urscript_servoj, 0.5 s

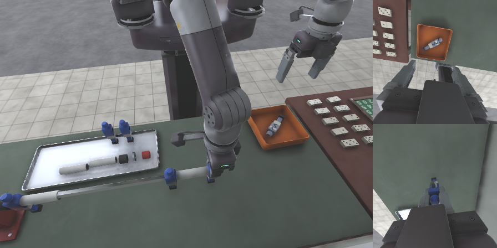R joints -19 49 33 53 0 44 -72, 533 -29 939, 1 0 -100, 100 0 1, 24. L joints 15 10 24 122 0 24 -15, 339 262 1053, 0 0 -100, 0 -100 0, 94. Torso joints 817. Base. Camera 733 -126 1390, -62 9 -78, 16 99 -2
servoj([-0.3267, 0.8594, 0.5816, 0.9246, 0.0008, 0.7686, -1.2489]) # right
rq_move(190) # right
servoj([0.2578, 0.1728, 0.4234, 2.1268, 0.0024, 0.4136, -0.2602]) # left
rq_move(0) # left
set_torso([0.817])
set_base([0.000, 0.000, 0.0000])

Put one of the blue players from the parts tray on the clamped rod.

servoj([-0.3261, 0.8604, 0.5818, 0.9246, 0.0004, 0.7689, -1.2496]) # right
rq_move(149) # right
set_base([0.000, 0.000, 0.0005])
